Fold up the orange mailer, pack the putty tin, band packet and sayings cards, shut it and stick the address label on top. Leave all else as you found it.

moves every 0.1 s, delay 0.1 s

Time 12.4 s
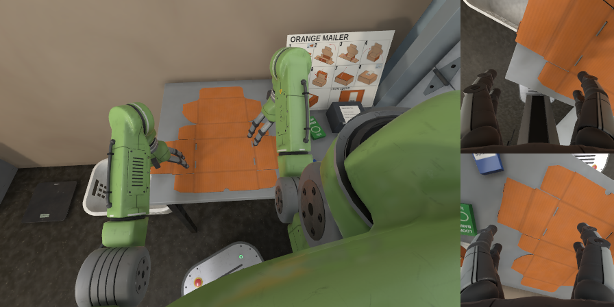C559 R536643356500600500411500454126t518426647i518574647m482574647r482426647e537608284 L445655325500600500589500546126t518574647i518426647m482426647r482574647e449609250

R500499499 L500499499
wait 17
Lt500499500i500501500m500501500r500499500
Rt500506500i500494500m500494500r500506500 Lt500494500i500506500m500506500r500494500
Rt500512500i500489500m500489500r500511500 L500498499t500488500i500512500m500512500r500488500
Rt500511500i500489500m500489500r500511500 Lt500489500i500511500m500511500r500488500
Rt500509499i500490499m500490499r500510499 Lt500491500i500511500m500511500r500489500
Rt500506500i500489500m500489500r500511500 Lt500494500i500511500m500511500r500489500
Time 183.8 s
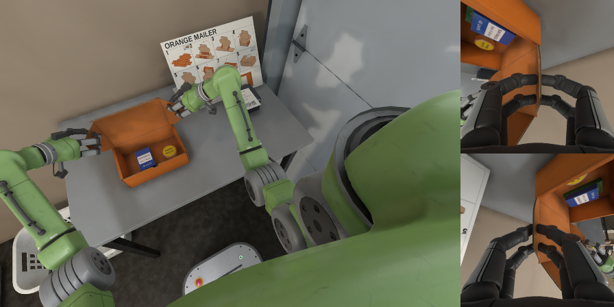C560 R451641380425563522475503403000t518492646i518504645m482506646r482494646e525630300 L389643350522562575405497530000t518508630i518494630m482493630r482508630e426624247

R499500491499520501500 L506500497501479499500
R498500492499520501500 L507500498501479500500
R497500492500521502500 L507500498502479500500t500488491
R497500492500521502500t500526484i500466476m500462473r500533477 L507500499502479499500
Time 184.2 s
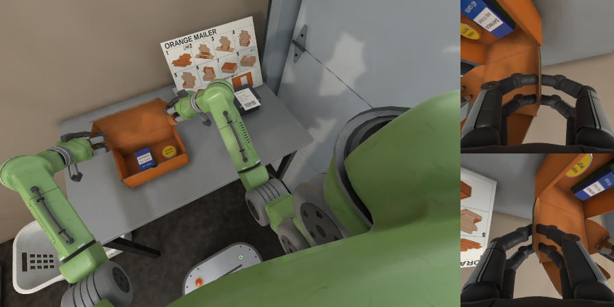C559 R450641377434562543447502416000t518491646i518504645m482507646r482494645e526635288 L391643349497562579400498498000t518508629i518494630m482493631r482508630e437628239

R497500492500521502500 L507500499502479499500
R496500492500520502500 L507500499501479500500
R496500492500520502500 L508501499502479500500
R496500493500521502500 L508501498503479500500
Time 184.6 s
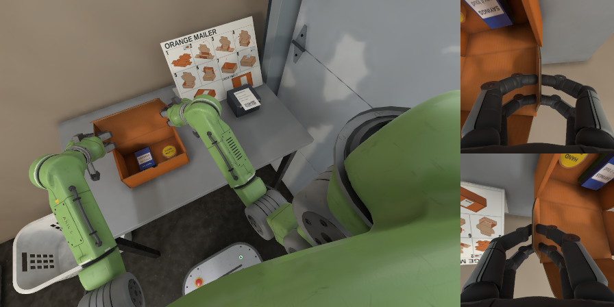C559 R449641375446561558428501431000t518491646i518504645m482507646r482494645e525636283 L393643349478561577404499474000t518508630i518494630m482493631r482507630e442629236

R496501492501521502500 L508502498504480500500
R496502491502521503500r500532478 L508503497506480501500
R498504490504519505500 L508506494509484503500
R500506489508515507500 L508510490514490505500
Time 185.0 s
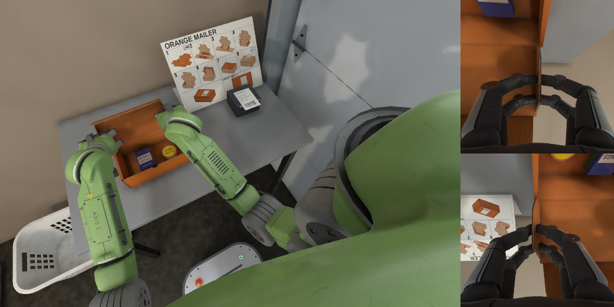C559 R447641372462558572411500454000t518491646i518503645m482507646r482495645e523636280 L396644348457556571415500448000t518508629i518494630m482493631r482507630e446631234

R503509488511510508500 L507513486517495508500
R507512487514506509500 L507514484518498509500
R509514486516503510500 L507516485518500510500
R510515487517501510500 L506517486518500510500t500488493m500524480
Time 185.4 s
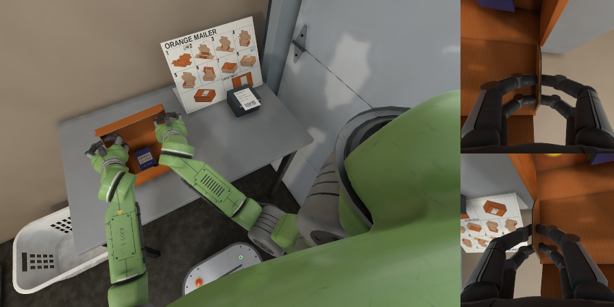C559 R448645367468540586406496467000t518491646i518503645m482507646r482495645e531641271 L399647344446533578419506442000t518509629i518494630m482493631r482507630e451637219

R509515489516500509500 L504518487517500510500
R507514492514500507500t501527483m500461472r500531479 L502518489516501510500
R506514494513500506500 L501518491514501509500
R505513495511500506500 L501518492513501508500
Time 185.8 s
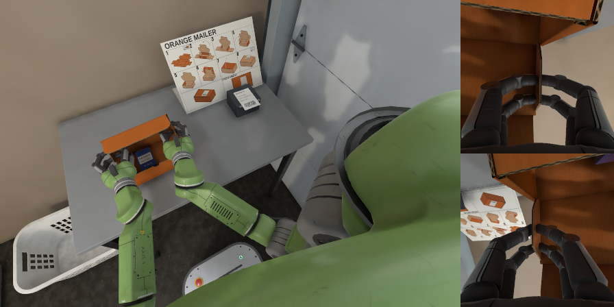C559 R450649363464518592407493465000t518491646i518503645m482507646r482495645e538643267 L401651340445509583417507444000t518509629i518494629m482493631r482507630e452641213

R505513496510500506500 L500518493512500507500
R505513496510499506500 L501515495510501506500
R506515496512499506500
R505514496511499506500 L499507499
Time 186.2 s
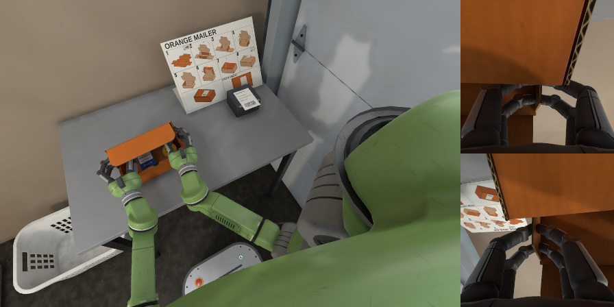C559 R451654361461497592408493461000t519491646i518504646m482507646r482494645e541645265 L402655337447488584415507448000t518509629i518494629m482493631r482507630e452645212

R503509497
hold
hold
Lt500490493i500519485m500521483r500480484
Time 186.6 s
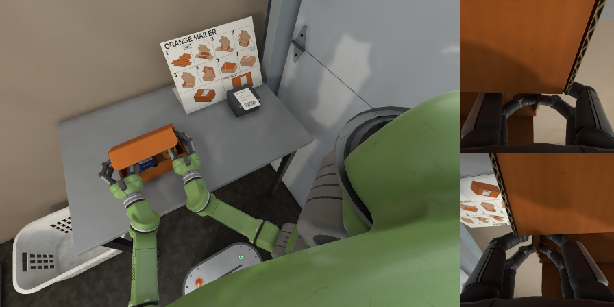C559 R452657359461488591409493460000t519492646i518504646m482507646r482494646e541645265 L402656337447488584415507448000t518508630i518494630m482493631r482507630e452645212

Lt500496497i500509494m500510494r500490494
Lt500501500i500500501m500501500r500499500
L499501498t500501500i500499500m500499500r500501500
L504501492t500501500i500498500m500499500r500502500
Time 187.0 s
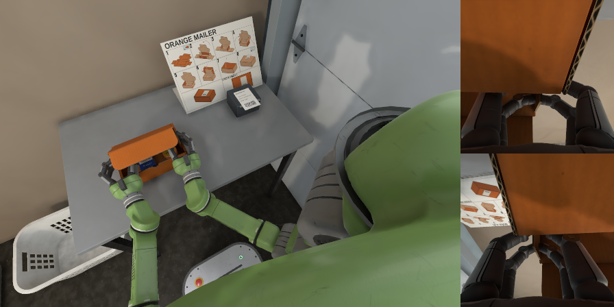C559 R452657360461489591409493460000t519491646i518504646m482507646r482494646e542645265 L402657337447488584415507448001t518510630i518494631m482491631r482508631e452645212

L509500484t500502499i500497499m500499499r500503499
L511500478t500504499i500495499m500496499r500505499
L509499477500500500500t500510500i500489500m500489499r500510500
L502499479494499498500t500514502i500484501m500483499r500515501
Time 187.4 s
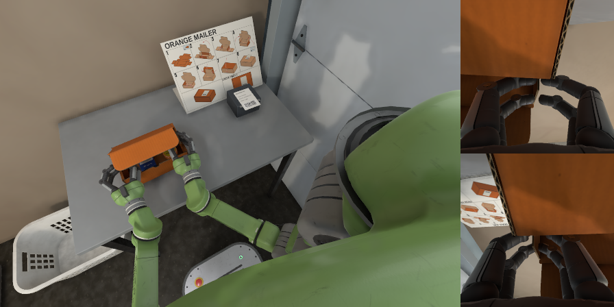C559 R452657360461488591409492460000t519492646i518504646m482506646r482494646e541645265 L405657331447489584415507447008t518513630i518490630m482488631r482511630e453644206

L495499481488499496500t500516501i500481501m500482500r500518501
L492498482486499494500m500488500
L490498483486498494500
L489498487486498495500
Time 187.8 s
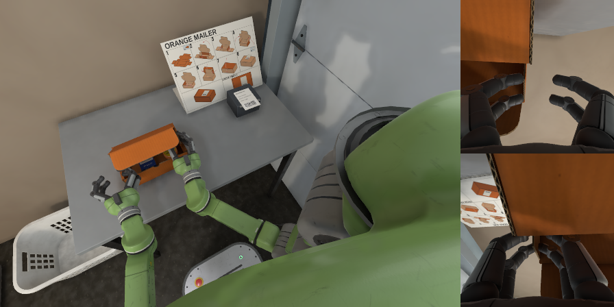C559 R453657360461488591409492460000t519492646i518504646m482506646r482494646e541645265 L403657323445505584417504445043t518530631i518471631m482470631r482529631e456641198

L489498489486499495500
L489498490486499494500e506486502
L489498490485498494500
L485494495484496489500
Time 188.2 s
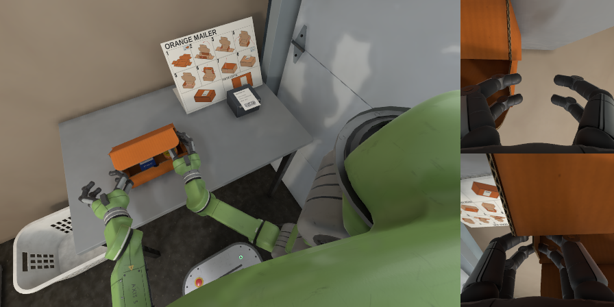C559 R452658360461488591409492460000t519492646i518504646m482506646r482494646e541645265 L397657318444528578418499442046t518531631i518469631m482469631r482531631e460635197

L481489501482493480500
Rt500527483i500467477 L480481509482491472500
L482476515483489468500
L484474519485487467500
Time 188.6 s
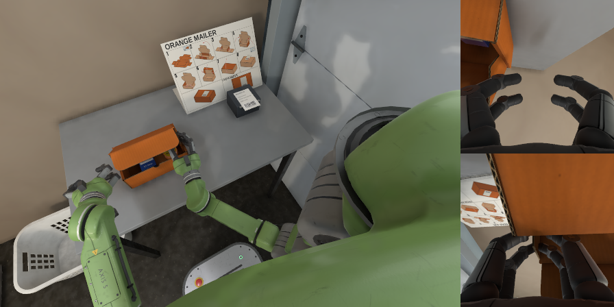C559 R452657360461488591409492460000t519492646i518504646m482506646r482494646e541645265 L389652320452563561427510432046t518531631i518469631m482469631r482531631e453632215

L485472520487484467500
L491472519489481468500
L499473519491477470500
L510475518494473474500
